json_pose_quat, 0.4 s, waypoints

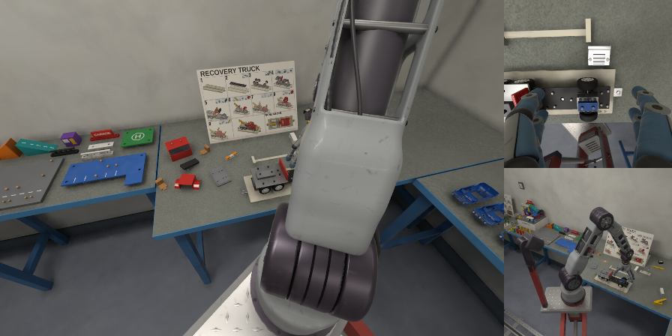R 480 -382 892, -1 1 -100, -52 -86 -1, 126, tips 18 -73 147, 18 73 147, -18 73 147, -18 -73 147. Base. Camera 259 133 1400, 48 -48 -73, -71 -70 0
{"arm": {"position": [0.480, -0.382, 0.892], "rotation": [0.005, -0.963, 0.268, 0.006], "gripper": 0.126, "thumb": [0.018, -0.073, 0.147], "index": [0.018, 0.073, 0.147], "middle": [-0.018, 0.073, 0.147], "ring": [-0.018, -0.073, 0.147]}, "base": [0.000, 0.000, 0.000]}

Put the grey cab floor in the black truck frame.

{"arm": {"position": [0.502, -0.359, 0.933], "rotation": [0.004, -0.983, 0.183, 0.006], "gripper": 0.098, "thumb": [0.018, -0.058, 0.147], "index": [0.018, 0.055, 0.147], "middle": [-0.018, 0.057, 0.147], "ring": [-0.018, -0.057, 0.147]}, "base": [0.000, 0.000, 0.001]}
